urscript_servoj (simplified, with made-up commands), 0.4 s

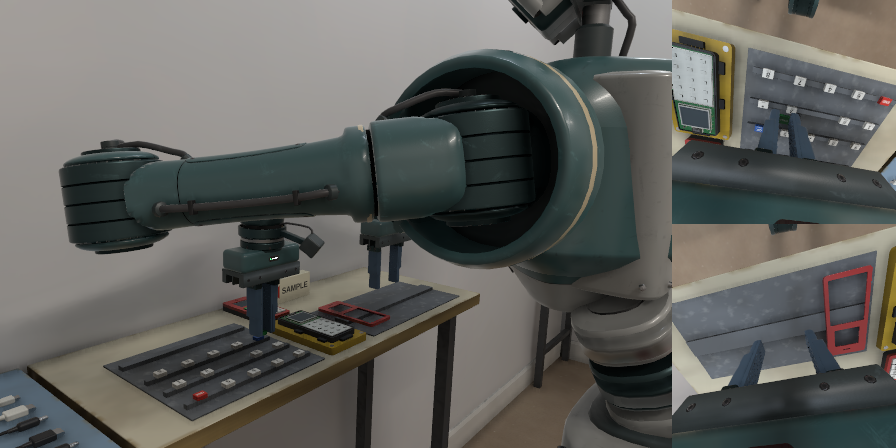R joints 83 49 -91 111 -97 86 -118, 424 -195 59, 0 0 -100, 0 100 0, 55. L joints 80 39 -89 109 81 -88 71, 417 131 54, 0 0 -100, 0 100 0, 14. Torso joints 344. Base. Camera -150 642 341, 63 -75 -17, -76 -65 2
right: servoj([1.4417, 0.8563, -1.5817, 1.9347, -1.6888, 1.4972, -2.0634])
right: rq_move(127)
left: servoj([1.3994, 0.6737, -1.5498, 1.9095, 1.4183, -1.5382, 1.2361])
left: rq_move(222)
set_torso([0.344])
set_base([0.000, 0.000, 0.0000])

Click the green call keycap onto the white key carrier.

left: servoj([1.4129, 0.4103, -1.5654, 1.7655, 1.4188, -1.5429, 1.3560])
left: rq_move(231)
